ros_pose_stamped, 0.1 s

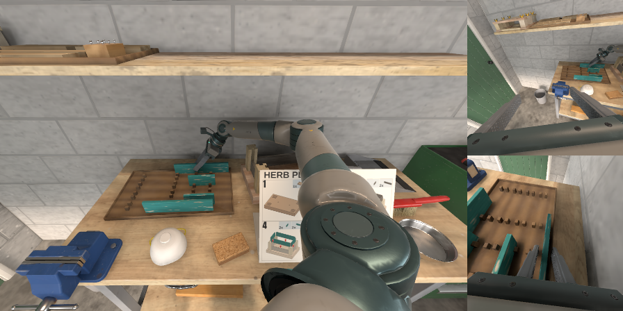R 716 -471 931, 44 43 -79, 70 -71 0, 34. L 332 328 1397, 76 -34 -55, -42 -91 -2, 128. Base. Head -49 35. Camera 112 -66 1489, 54 -61 -58, -75 -66 0
right_pose: {position: {x: 0.7156, y: -0.4714, z: 0.9309}, orientation: {x: -0.876, y: -0.358, z: -0.299, w: 0.121}}
right_gripper: {position: 0.0338}
left_pose: {position: {x: 0.3317, y: 0.3279, z: 1.3968}, orientation: {x: 0.859, y: -0.195, z: 0.464, w: 0.094}}
left_gripper: {position: 0.1280}
base: {forward: 0.0000, left: 0.0000, turn_left: 0.000}
head: {pan: -0.849, tilt: 0.611}

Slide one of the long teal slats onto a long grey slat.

right_pose: {position: {x: 0.7152, y: -0.4716, z: 0.9317}, orientation: {x: -0.876, y: -0.358, z: -0.299, w: 0.121}}
right_gripper: {position: 0.0000}
left_pose: {position: {x: 0.3316, y: 0.3281, z: 1.3968}, orientation: {x: 0.859, y: -0.194, z: 0.464, w: 0.094}}
base: {forward: 0.0000, left: -0.0001, turn_left: 0.000}
head: {pan: -0.847, tilt: 0.611}
